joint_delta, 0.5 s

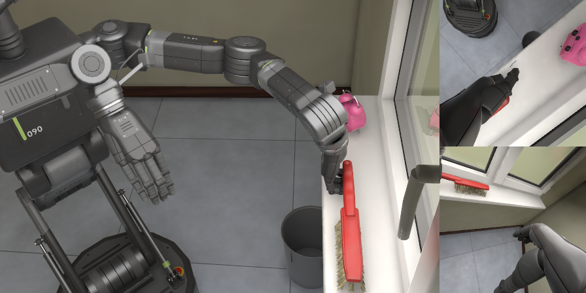R joints 124 7 -93 96 -94 87 -91, 431 73 205, 0 0 -100, 100 0 0, 96, tips 15 -12 123, 21 106 124, 4 106 125, -13 107 122, -28 104 102. L joints 85 41 -71 57 59 -98 -126, 606 475 54, 51 63 -58, 51 32 80, 0, tips 64 -95 79, 23 -81 105, 5 -84 111, -14 -79 106, -31 -69 91. Torso joints 322. Camera 1033 -142 867, -60 37 -70, 61 79 -10

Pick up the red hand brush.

L506483498450494516471500t500500500i500500500m500500500r500500500l500500500
